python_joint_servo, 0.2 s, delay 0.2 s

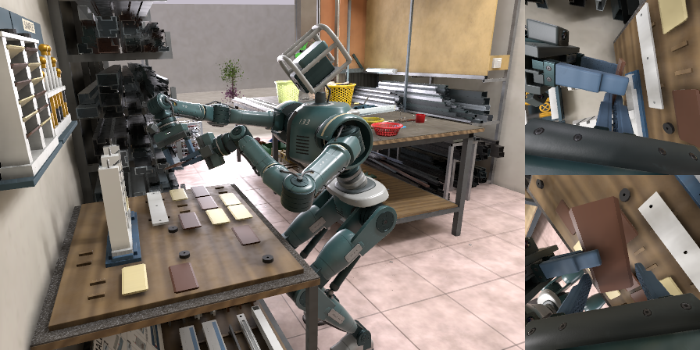R joints 99 6 -78 44 -67 103 -17, 542 -5 195, -25 34 -91, 83 -41 -38, 71. L joints 71 35 -63 120 -149 69 133, 542 36 206, 83 -41 -38, -25 34 -91, 4. Torso joints 181. Base. Camera 704 1266 532, -31 -90 -30, -94 34 -3
right.servo_j([1.724, 0.102, -1.366, 0.770, -1.175, 1.795, -0.290])
right.gripper.move(0.071)
left.servo_j([1.242, 0.614, -1.098, 2.098, -2.605, 1.197, 2.322])
left.gripper.move(0.004)
torso.move(0.181)
base.move(0.000, 0.000, 0.000)

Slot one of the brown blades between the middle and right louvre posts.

right.servo_j([1.728, 0.099, -1.365, 0.760, -1.174, 1.801, -0.295])
right.gripper.move(0.074)
left.gripper.move(0.000)
